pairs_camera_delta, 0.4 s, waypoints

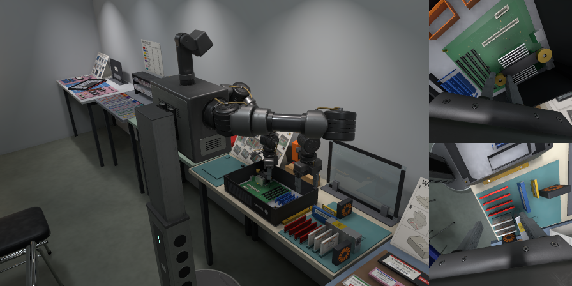R 387 182 1506, 7 91 42, 90 -24 37, 80. L 289 174 1895, 6 90 42, 20 -43 88, 22. Base. Camera 1054, -7 -91 -42

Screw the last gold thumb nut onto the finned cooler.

R: position x=+0 y=+1 z=+0 | L: position x=+2 y=-1 z=+0 rotation rx=+3.4 ry=+51.8 rz=+23.6 grip=-10 | base forward=+0 left=+0 turn_left=-0.1
